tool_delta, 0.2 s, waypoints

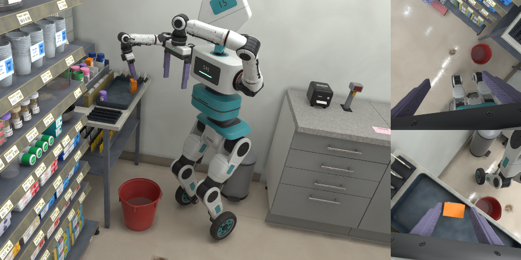R -304 830 2097, 25 96 10, 37 0 -93, 69. L -25 571 1444, 0 100 0, -62 0 78, 128. Base. Camera 952, 6 49 87, 99 -12 0

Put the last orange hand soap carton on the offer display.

R501500501500501499500 L500500500 B500500500
